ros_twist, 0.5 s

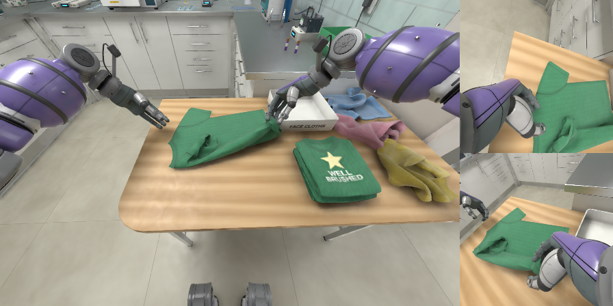R 560 -138 902, -59 44 -67, 81 36 -47, 31, tips 15 24 124, 21 70 125, 4 69 125, -12 71 122. L 587 221 881, -41 -79 -46, -62 -13 77, 32, tips 15 -24 124, 21 -70 126, 4 -70 125, -12 -71 122. Base. Head 0 52. Camera 188 0 1205, 62 0 -78, 0 -100 0

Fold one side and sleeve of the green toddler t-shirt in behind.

right_twist: {linear: {x: 0.000, y: 0.000, z: 0.000}, angular: {x: 0.00, y: 0.00, z: 0.00}}
right_gripper: {position: 0.031}
right_thumb: {thumb_x: 0.000, thumb_y: 0.000, thumb_z: 0.000}
right_index: {index_x: 0.000, index_y: 0.000, index_z: 0.000}
right_middle: {middle_x: -0.001, middle_y: 0.002, middle_z: 0.000}
right_ring: {ring_x: 0.000, ring_y: 0.000, ring_z: 0.000}
left_twist: {linear: {x: -0.001, y: -0.012, z: 0.005}, angular: {x: 0.00, y: -0.12, z: -0.17}}
left_gripper: {position: 0.033}
left_thumb: {thumb_x: 0.000, thumb_y: 0.002, thumb_z: 0.000}
left_index: {index_x: 0.000, index_y: -0.003, index_z: 0.000}
left_middle: {middle_x: 0.000, middle_y: -0.003, middle_z: 0.000}
left_ring: {ring_x: 0.000, ring_y: 0.000, ring_z: 0.000}
cmd_vel: {linear: {x: 0.000, y: 0.000}, angular: {z: 0.000}}
head: {pan: 0.00, tilt: 0.00}
